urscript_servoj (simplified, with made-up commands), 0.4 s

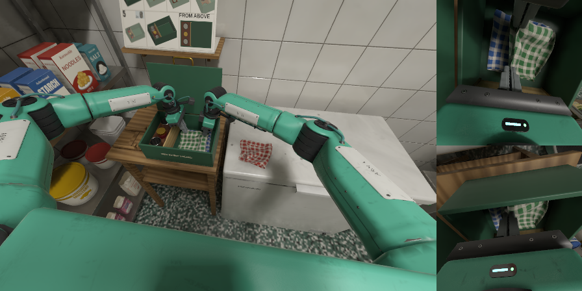R joints 72 -2 -84 59 -100 74 147, 646 155 78, -3 26 -97, -100 -5 1, 2. L joints 79 46 -94 85 -84 68 -53, 647 255 80, -1 -26 -97, -100 -2 2, 2. Torso joints 720. Base. Head 9 52. Camera 132 13 655, 61 9 -79, 15 -99 0
right: servoj([1.2581, -0.0400, -1.4593, 1.0333, -1.7520, 1.2968, 2.5648])
right: rq_move(250)
left: servoj([1.3740, 0.7998, -1.6493, 1.4801, -1.4697, 1.1875, -0.9178])
left: rq_move(250)
set_torso([0.720])
set_base([0.000, 0.000, 0.0000])
set_head([0.1502, 0.9012])

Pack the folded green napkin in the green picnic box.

right: servoj([1.2417, -0.0281, -1.5048, 1.0613, -1.8563, 1.1983, 2.6018])
left: servoj([1.3548, 0.8086, -1.6806, 1.5000, -1.5588, 1.0514, -0.9056])
left: rq_move(255)
